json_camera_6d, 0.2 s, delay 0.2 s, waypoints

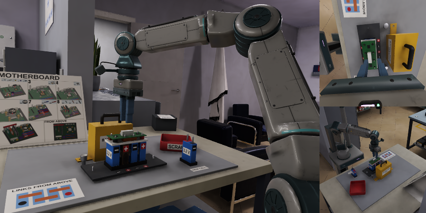R -105 36 686, -6 99 12, -59 -13 80, 26. Base. Camera 289, 6 -99 -12
{"arm": {"position": [-0.105, 0.036, 0.686], "rotation": [-0.805, 0.026, -0.593, -0.591, -0.134, 0.796], "gripper": 0.026}, "base": [0.000, 0.000, 0.000]}

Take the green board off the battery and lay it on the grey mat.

{"arm": {"position": [-0.100, 0.041, 0.678], "rotation": [-0.805, 0.024, -0.593, -0.590, -0.135, 0.796], "gripper": 0.026}, "base": [0.000, 0.000, 0.000]}
